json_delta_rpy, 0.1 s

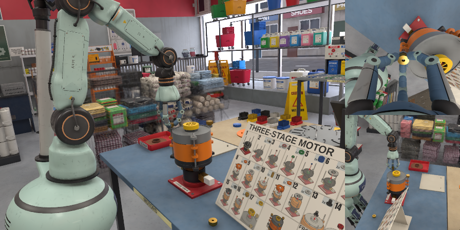R 330 -8 1044, 0 0 -100, 22 -98 0, 19, tips 0 -16 146, 17 9 146, -14 9 146. Base. Camera -186 -898 1327, 50 83 -24, 85 -53 -8

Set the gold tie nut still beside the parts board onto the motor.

{"arm": {"position": {"x": 0.4, "y": -0.1, "z": 0.0}, "rotation": {"roll": 0.0, "pitch": 0.0, "yaw": -12.5}, "grip": 0.03}}
